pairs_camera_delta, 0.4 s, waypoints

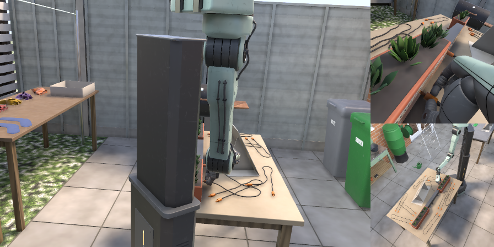R 117 316 1634, -33 91 26, -6 -30 95, 2, tips 24 39 128, 25 67 130, 8 54 76, -14 52 68. Base. Camera 803, 5 -95 -30

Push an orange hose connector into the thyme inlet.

position x=-4 y=-2 z=-2 rotation rx=-0.1 ry=+1.9 rz=+0.6 grip=-2 thumb thumb_x=+2 thumb_y=+22 thumb_z=-11 index index_x=+5 index_y=-21 index_z=-14 middle middle_x=+0 middle_y=+0 middle_z=+1 ring ring_x=+1 ring_y=+0 ring_z=+1 | base forward=+0 left=+0 turn_left=+0.0
